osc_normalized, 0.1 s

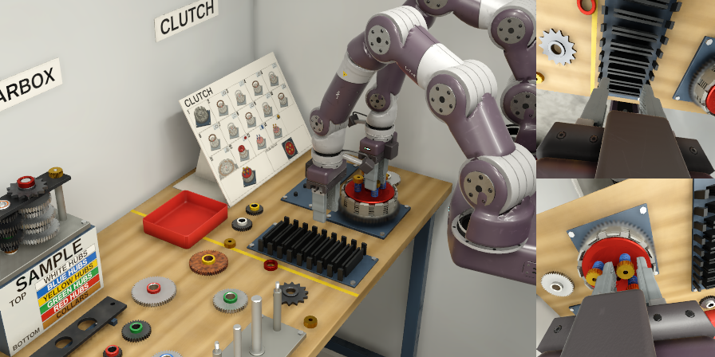R 374 -188 117, 0 1 -100, 25 97 1, 32. L 427 14 135, -1 0 -100, -14 -99 0, 45. Base. Camera -35 1343 1019, 36 -79 -50, -91 -41 0

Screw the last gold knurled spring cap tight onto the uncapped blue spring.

[0.000, 0.000, 0.000, 0.000, 0.000, 0.000, 1.00, 0.000, 0.000, 0.000, 0.000, 0.000, 0.000, 0.04, 0.000, 0.000, 0.000]
